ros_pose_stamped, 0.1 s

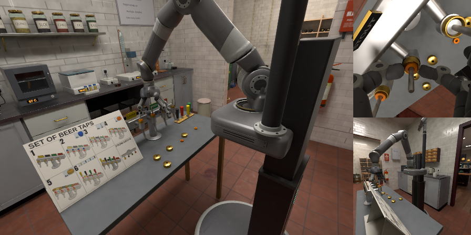R 574 138 1003, 0 0 -100, -71 -70 0, 22, tips 0 -24 157, 30 94 176, 0 21 160, -30 97 176. Base. Camera -190 668 1392, 66 -62 -42, -70 -71 -6
pose: {position: {x: 0.5742, y: 0.1385, z: 1.0029}, orientation: {x: 0.923, y: -0.385, z: 0.001, w: 0.002}}
gripper: {position: 0.0218}
thumb: {thumb_x: 0.0000, thumb_y: -0.0243, thumb_z: 0.1574}
index: {index_x: 0.0303, index_y: 0.0944, index_z: 0.1761}
middle: {middle_x: 0.0000, middle_y: 0.0208, middle_z: 0.1597}
ring: {ring_x: -0.0303, ring_y: 0.0973, ring_z: 0.1756}
base: {forward: 0.0000, left: 0.0000, turn_left: 0.000}

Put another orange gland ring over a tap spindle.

pose: {position: {x: 0.5744, y: 0.1387, z: 1.0028}, orientation: {x: 0.923, y: -0.385, z: 0.001, w: 0.002}}
gripper: {position: 0.0281}
thumb: {thumb_x: 0.0000, thumb_y: -0.0278, thumb_z: 0.1573}
index: {index_x: 0.0303, index_y: 0.0984, index_z: 0.1741}
middle: {middle_x: 0.0000, middle_y: 0.0239, middle_z: 0.1596}
ring: {ring_x: -0.0303, ring_y: 0.1003, ring_z: 0.1736}
